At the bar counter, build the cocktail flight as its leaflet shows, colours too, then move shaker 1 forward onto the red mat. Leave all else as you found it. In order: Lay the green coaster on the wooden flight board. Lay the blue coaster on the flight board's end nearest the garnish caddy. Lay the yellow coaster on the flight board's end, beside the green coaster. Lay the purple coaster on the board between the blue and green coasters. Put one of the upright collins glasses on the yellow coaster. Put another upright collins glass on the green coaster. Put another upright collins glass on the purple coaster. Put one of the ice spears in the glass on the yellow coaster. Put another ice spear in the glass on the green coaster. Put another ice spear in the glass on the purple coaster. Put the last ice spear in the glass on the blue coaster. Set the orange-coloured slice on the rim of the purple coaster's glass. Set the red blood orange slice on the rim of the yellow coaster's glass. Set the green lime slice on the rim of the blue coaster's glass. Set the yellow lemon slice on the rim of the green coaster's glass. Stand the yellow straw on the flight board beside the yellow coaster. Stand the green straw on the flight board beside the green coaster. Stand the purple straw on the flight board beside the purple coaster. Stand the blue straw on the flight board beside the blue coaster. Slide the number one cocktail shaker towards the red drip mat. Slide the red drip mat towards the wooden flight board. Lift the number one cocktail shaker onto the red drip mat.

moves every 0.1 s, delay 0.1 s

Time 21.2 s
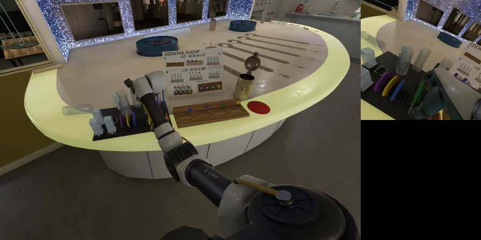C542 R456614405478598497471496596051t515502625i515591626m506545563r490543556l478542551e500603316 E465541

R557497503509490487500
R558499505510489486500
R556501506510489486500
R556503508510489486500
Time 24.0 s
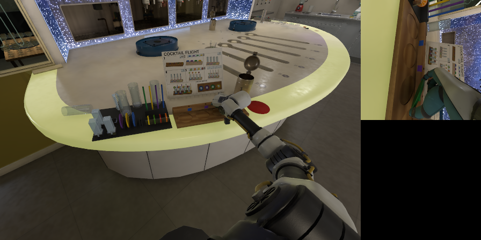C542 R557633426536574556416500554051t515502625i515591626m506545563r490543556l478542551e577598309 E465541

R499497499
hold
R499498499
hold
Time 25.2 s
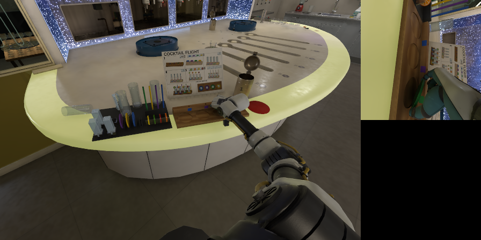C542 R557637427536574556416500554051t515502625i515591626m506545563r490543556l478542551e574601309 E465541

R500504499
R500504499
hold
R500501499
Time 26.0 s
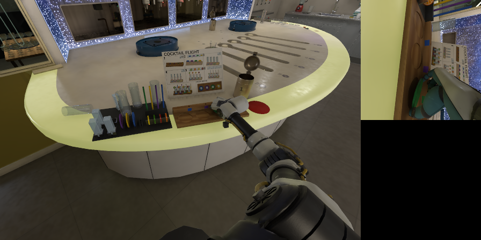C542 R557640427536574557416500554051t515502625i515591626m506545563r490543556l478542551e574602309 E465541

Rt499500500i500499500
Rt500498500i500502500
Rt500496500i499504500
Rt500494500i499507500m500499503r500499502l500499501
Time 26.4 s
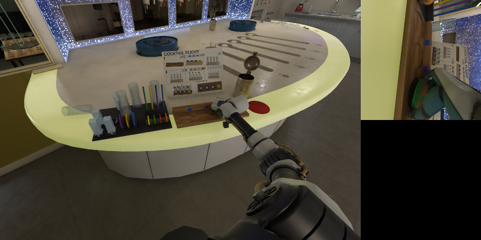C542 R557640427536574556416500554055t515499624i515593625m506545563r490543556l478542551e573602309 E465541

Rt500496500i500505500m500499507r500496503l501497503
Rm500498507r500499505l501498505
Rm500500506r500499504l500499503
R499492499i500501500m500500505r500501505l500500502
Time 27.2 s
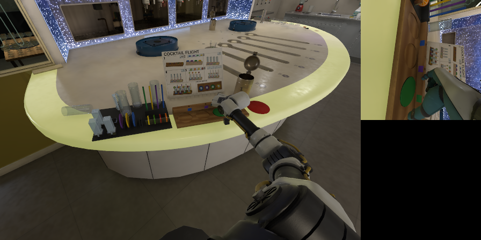C542 R557633427536574557416500554062t515495624i515599626m506543574r490541564l478540558e575600309 E465541

R487482497498502502500r500499501l500500501
R473485496497504504500r500499501l500500501
R459487493496505506500
R449485490495506508500
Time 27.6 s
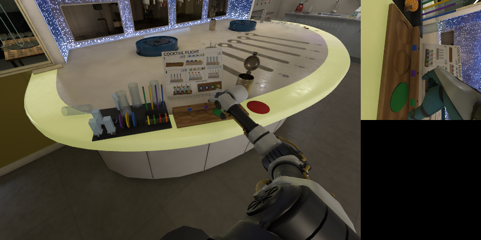C542 R550627426535577553418498557062t515495624i515599626m506543574r490540566l478539559e574599311 E465541

R445485487493507509500
R444485486492508510500
R443486485492509511500
R443488484491510512500
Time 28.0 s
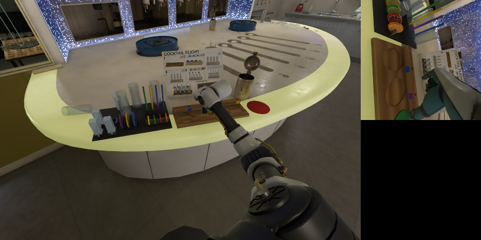C542 R529622421529586542424494565062t515495624i515599625m506543574r490540566l478539559e561605314 E465541

R444489483491511513500
R444489483491511514500
R445490482490511513500
R444490483490511514500
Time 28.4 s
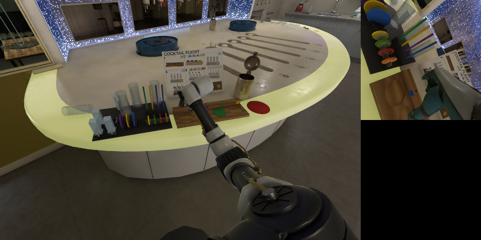C542 R507619414518594528436490576062t515495624i515599625m506543574r490540566l478539559e542610316 E465541

R444491483490511514500
R445491484490511514500
R445492485490511514500
R445492486490511513500
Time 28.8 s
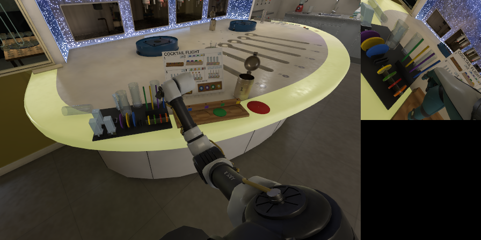C542 R484616408502599512451490586062t515495624i515599625m506543574r490540566l478539559e523610317 E465541

R443493487490510513500
R443492489491510513500
R442493491492509512500
R444493494493509511500
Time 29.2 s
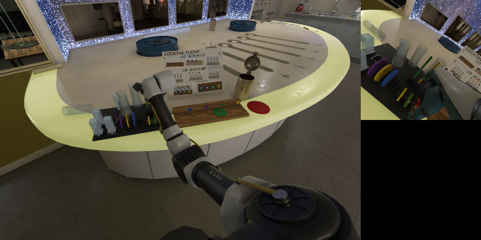C542 R462614403485599500465494593062t515495624i515599625m506543574r490540566l478539559e506606316 E465541

R446494496493508510500
R453494497495506508500
R464496498496505506500
R479501499498503504500
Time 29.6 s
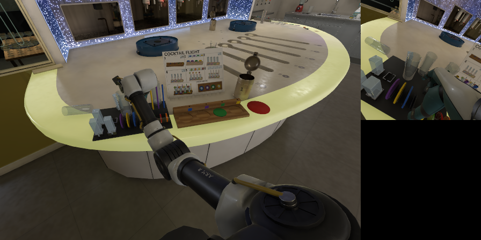C542 R441612402473596494474499597062t515495624i515599625m506543574r490540566l478539559e493599315 E465541

R491507499499502503500
R498509499
hold
R500500499
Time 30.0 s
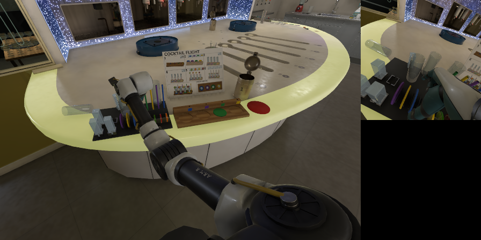C542 R437615402470595493477500597062t515495624i515599625m506543574r490540566l478539559e490597314 E465541

hold
hold
hold
R500498498
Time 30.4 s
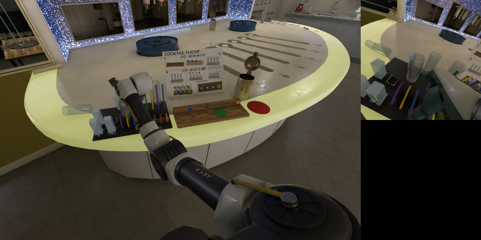C542 R437615403469595493477500597062t515495624i515599625m506543574r490540566l478539559e490597314 E465541

hold
hold
hold
R500507499
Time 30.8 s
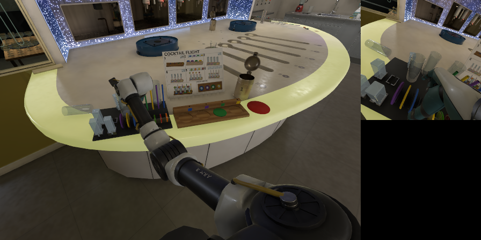C542 R437615402469595493477500597062t515495624i515599625m506543574r490540566l478539559e490598314 E465541

R500516499
R501525499500500499500
R501527499
R501527498
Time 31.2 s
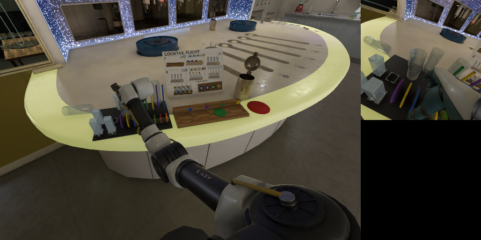C542 R438623403470595493477500597062t515495624i515599625m506543574r490540566l478539559e491599313 E465541

R500523498
R500520498
R500516498
R500509498
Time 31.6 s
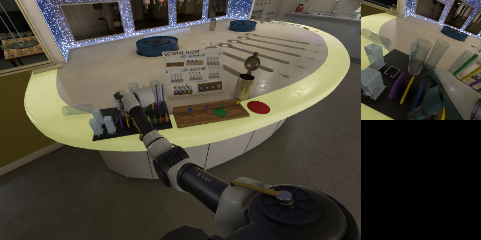C542 R438632403470595493477500597062t515495624i515599625m506543574r490540566l478539559e492602311 E465541

hold
hold
hold
hold
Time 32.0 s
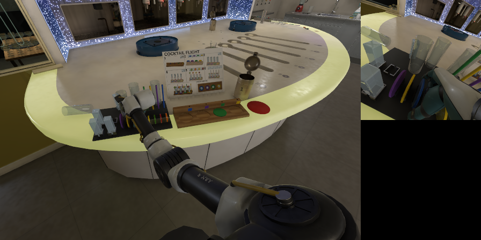C542 R438634403470595493477500597062t515495624i515599625m506543574r490540566l478539559e492603311 E465541

Rt500506500i500494500
Rt500512500i500488500
Rt500511500i500489500
Rt500501500i500501500
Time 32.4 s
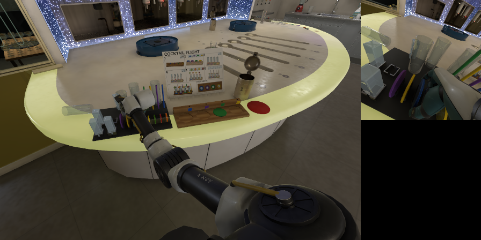C542 R438634403470595493477500597051t515501625i515592625m506543574r490540566l478539559e492603311 E465541

Rt500503501i500497501m500500499r500500499l500500499
Rt501508501i501492501m500500497r500500497l500500497
Rt500510501i501489501l501500497
Rm500500497r500500497
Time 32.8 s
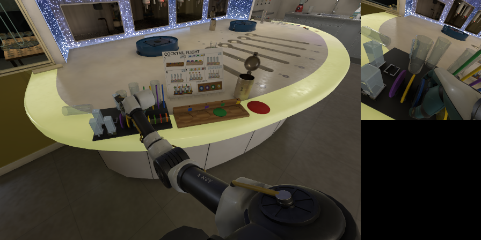C542 R438634403470595493477500597051t515502625i515592626m506543572r490540564l478539557e492603311 E465541

Rt500511500i500489500m500500497r500500497l501501498
Rm500500497l501501498
Rm500500497r500500497l500500498
Ri501490501m500500497l500500498
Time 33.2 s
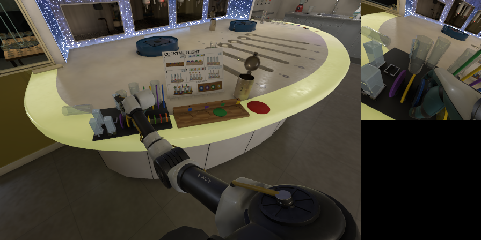C542 R438634403470595493477500597050t515502625i515591625m506543568r490540561l479540555e492603311 E465541

Rm500500497r500501497l500500498
hold
Rm500501498r500501498l500501498
hold
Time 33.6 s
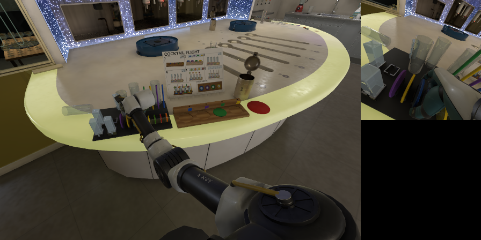C542 R438634403470595493477500597050t515502625i515592626m506543565r490541558l479540552e492603311 E465541

hold
R501487499m500501499r499501499l500501499
R501476499
R500465499
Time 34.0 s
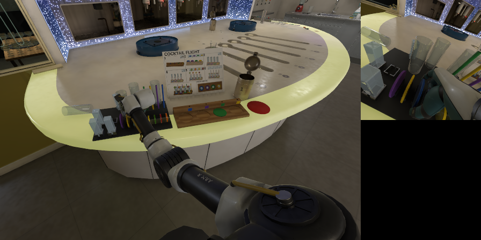C542 R438632403470595493477500597051t515502625i515592626m506545563r490542556l478542551e492603311 E465541

R499464498t501510501r500502499
R499466498
R500472498501499499500
R501480498502497497500
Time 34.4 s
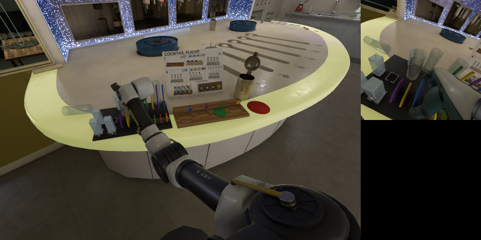C542 R438619403470595493477500597051t515502625i515591626m506545563r490543555l478542550e491599313 E465541

R503487498504495494500
R510491499507492490500
R517491499509490488500
R526492500510489486500
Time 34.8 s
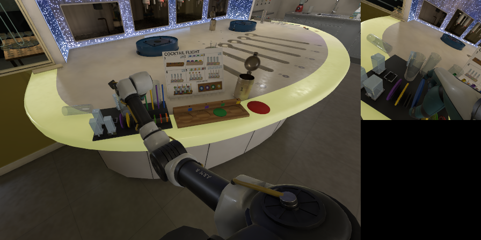C542 R441615403480598497469496595051t515502625i515591626m506545563r490543555l478542550e490598313 E465541

R533494501510489486500
R540497503510489486500
R545499505510489486500
R550502506510489486500
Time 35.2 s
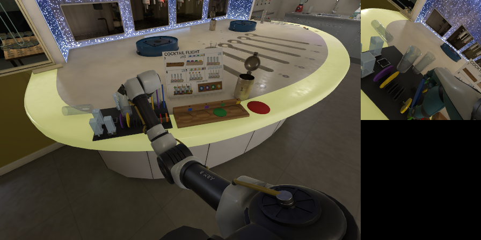C542 R455613404498600509454491588051t515502625i515591626m506545563r490543555l478542550e495602313 E465541

R553505507510489486500
R555507508510489486500
R555510508510489486500
R554512508510489486500
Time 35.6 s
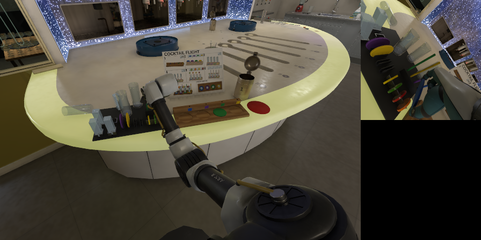C542 R476616408514596524439490579051t515502625i515591626m506545563r490543555l478542550e508609314 E465541

R551514508510489486500
R546516507510489486500
R540517505510489486500
R533518503510489486500
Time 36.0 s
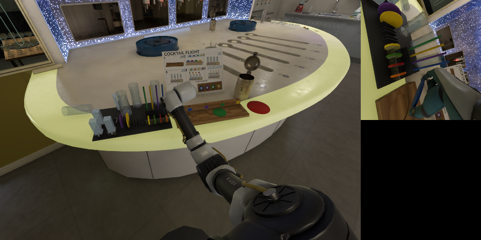C542 R496622412527588539426493567051t515502625i515591626m506545563r490543555l478542550e525615312 E465541

R525516502509490487500
R516514500508491489500
R508511499507493491500
R503512498505496494500
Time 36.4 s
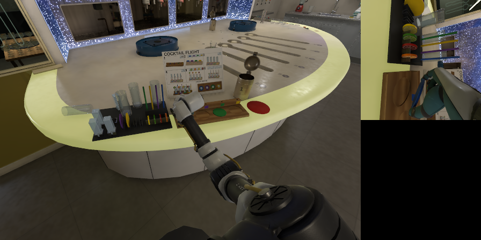C542 R506629414535577553417499556051t515502625i515591626m506545563r490543555l478542550e536618308 E465541

R501513498
R500508498
hold
hold
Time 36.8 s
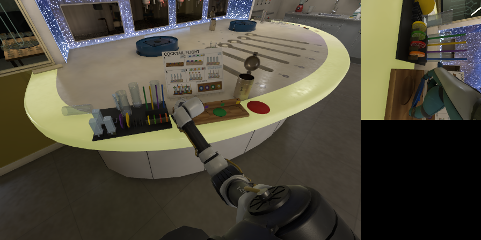C542 R506633414536574557416500554051t515502625i515591626m506545563r490543555l478542550e538621305 E465541

R500498499500499500500
hold
R500498499500500500500
Rt502511500i500490500
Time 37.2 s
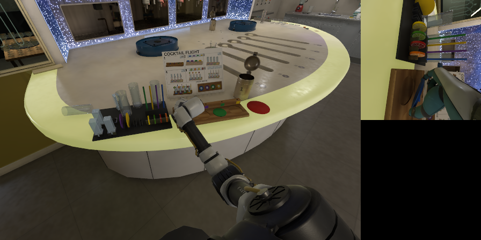C542 R506633414536574557416500553051t515502625i515591626m506545563r490543555l478542550e538620305 E465541

hold
hold
hold
Rt499510501i500490501
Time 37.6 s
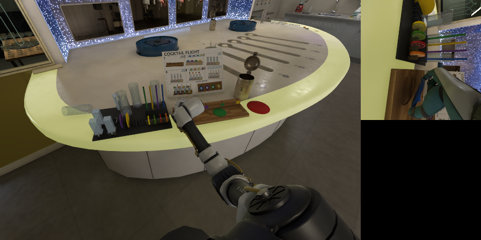C542 R506633414536574556416500554051t517502625i515592625m506545563r490543555l478542550e538620305 E465541

R499501499
R499506499
R499509500
R499508500
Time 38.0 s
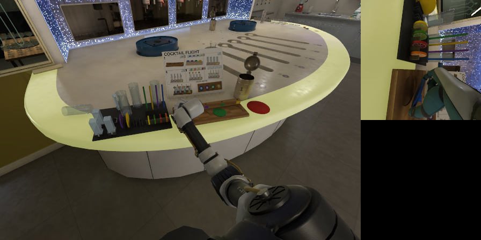C542 R506635414536574556416500554051t516502625i515591626m506545563r490543555l478542550e537621305 E465541

R499505500500500500500
R500504499
R500504499
R500504499
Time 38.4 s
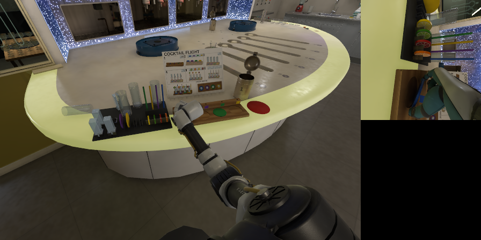C542 R506638415536574556416500554051t516502625i515591626m506545563r490543555l478542550e537621305 E465541

R500503499
R500501499t499511500i501490501
R500500499
hold
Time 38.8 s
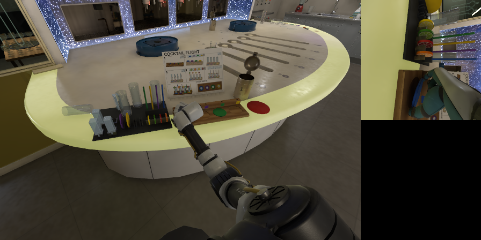C542 R506640415536574556416500554051t516502625i515591626m506545563r490543555l478542550e537621304 E465541

hold
Rt499508501i500492501
Rt500503500i500497500
Rt500499500i500501500
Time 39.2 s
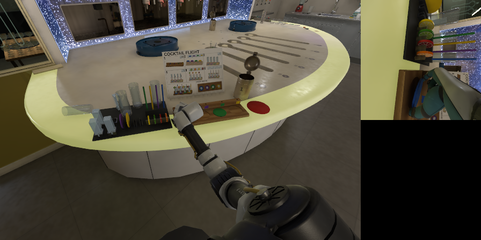C542 R506640415536574556416500554052t515501625i515591626m506545563r490543555l478542550e537622304 E465541

Rt500497500i500503500
Rt500495500i500505500
Rt500495500i500505500m500499505r500498504l500498504
Rm500500506l500499503
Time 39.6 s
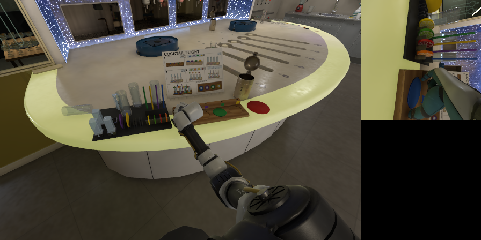C542 R506640415536574556416500554059t516497625i515596626m506545563r490543556l478542551e537621304 E465541

Ri500502500m500500506r500498507l501498505
R499496499m500500505r500499504l501499502
R500487499m500499505r500500504l500500502
R500477499t499500500r500500502l500500502
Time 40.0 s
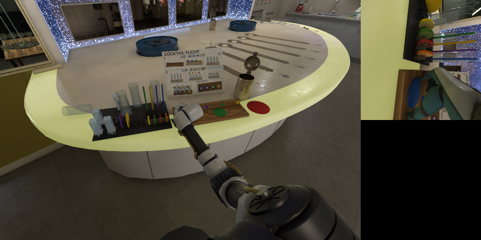C542 R506639415536574556416500554062t516495625i516599626m506544571r490541563l479540556e537621304 E465541

R500471499i499501499r500500502
R499473498499501501500r500500502l500500502
R498480498497503503500
R495486498496505506500l501500501
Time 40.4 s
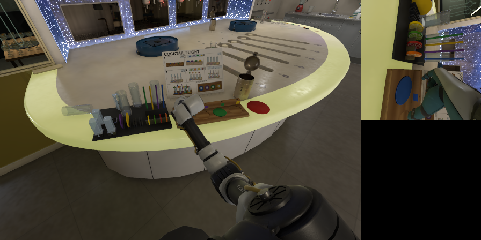C542 R506630415536575555416500555062t515495625i515599625m506544574r490541565l478540558e537620307 E465541

R488489497494507509500r500499501l501500501
R480488495492509512500
R471485493490511513500l500499501
R465484491490511514500
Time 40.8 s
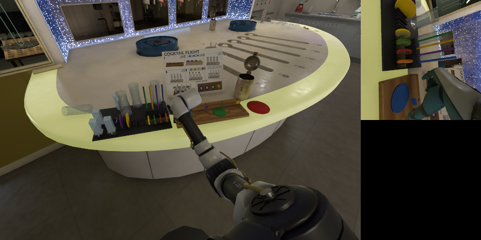C542 R500626413531584545423494563062t515495625i515600625m506544574r490540566l479540559e533617310 E465541

R459483489490511514500
R456483488490511514500
R452483487490511514500
R449483487490511514500
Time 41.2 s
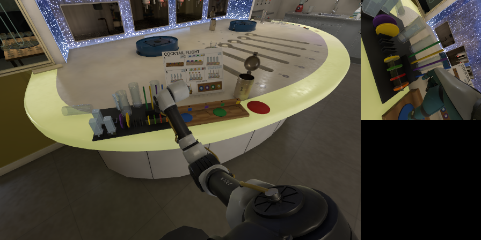C542 R484621409519594528435490575062t515495625i515600625m506544574r490540567l479539560e519614312 E465541

R447484488490511514500
R445484488490511514500
R445486489490511514500
R444487490490511514500
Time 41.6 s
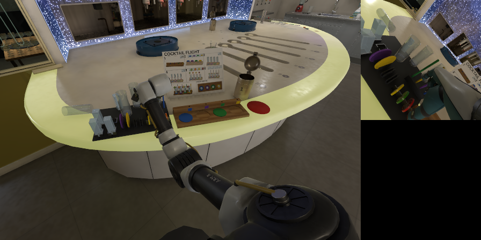C542 R463615404503599513449490585062t515495625i515600625m506544574r490540567l479539560e503608313 E465541

R445489491490512514500
R447490492490511514500
R452493494491511514500
R460496496491511513500
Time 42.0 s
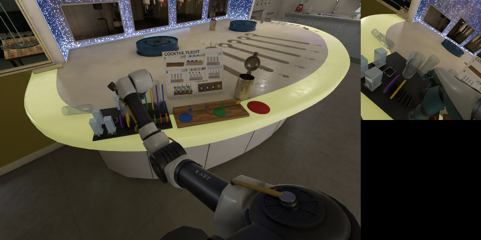C542 R441612401485599500464495593062t515495625i515600625m506544574r490540567l479539560e490599313 E465541

R472499498492509511500
R483501499494507509500
R493506499497504506500
R497509498
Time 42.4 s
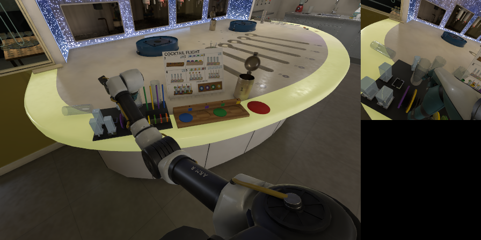C542 R430612401471596493476500597062t515495625i515600625m506544574r490540567l479539560e485593313 E465541

R500508498
hold
hold
hold
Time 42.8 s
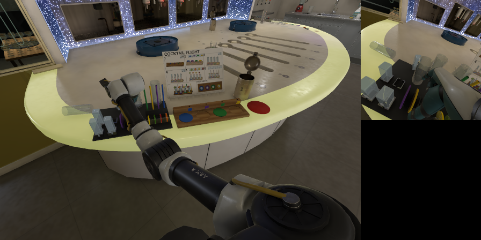C542 R430615401470595493477500597062t515495625i515600625m506544574r490540567l479539560e485594312 E465541

hold
hold
hold
R500506499
